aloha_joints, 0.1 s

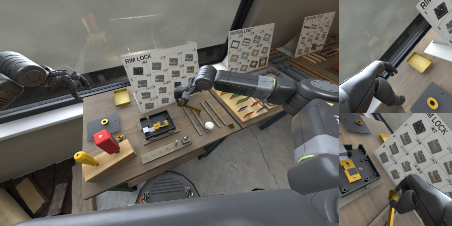R joints 85 44 -92 104 70 -54 22, 497 -114 78, -6 -7 -100, 73 68 -9, 8, tips 15 31 124, 15 64 125, 7 45 63, -10 43 56, -22 42 51. L joints 71 68 -59 107 63 -71 37, 519 350 173, 0 0 -100, -100 0 0, 66, tips 15 -6 124, 24 -87 126, 6 -87 125, -10 -40 66, -22 -39 59. Torso joints 258. Base. Head -6 51. Camera 102 -7 557, 57 -6 -82, -10 -100 1
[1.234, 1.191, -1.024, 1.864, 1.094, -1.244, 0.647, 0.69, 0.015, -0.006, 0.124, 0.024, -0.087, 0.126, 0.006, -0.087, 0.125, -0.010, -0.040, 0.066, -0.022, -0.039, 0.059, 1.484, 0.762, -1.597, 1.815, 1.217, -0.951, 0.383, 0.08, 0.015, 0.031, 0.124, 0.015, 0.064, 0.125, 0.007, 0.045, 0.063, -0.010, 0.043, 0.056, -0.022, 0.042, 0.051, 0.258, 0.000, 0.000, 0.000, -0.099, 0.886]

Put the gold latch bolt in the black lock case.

[1.233, 1.192, -1.024, 1.864, 1.094, -1.243, 0.647, 0.69, 0.015, -0.006, 0.125, 0.024, -0.087, 0.126, 0.006, -0.087, 0.125, -0.010, -0.040, 0.065, -0.021, -0.039, 0.059, 1.503, 0.638, -1.600, 1.792, 1.292, -0.978, 0.273, 0.00, 0.018, 0.056, 0.114, 0.019, 0.040, 0.115, 0.007, 0.045, 0.063, -0.010, 0.043, 0.056, -0.022, 0.042, 0.051, 0.258, 0.000, 0.000, 0.000, -0.098, 0.886]
